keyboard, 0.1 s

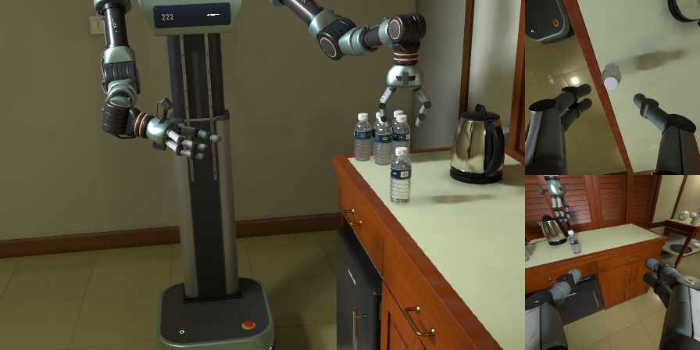R -147 421 1443, 94 26 -23, -24 0 -97, 90, tips 0 -54 146, 12 53 147, -12 52 147. L 347 418 1581, 0 100 0, 98 0 -20, 59, tips 0 39 145, 12 -38 147, -12 -37 147. Camera 642, -1 33 94, 100 4 0

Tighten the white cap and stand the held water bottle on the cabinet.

esc
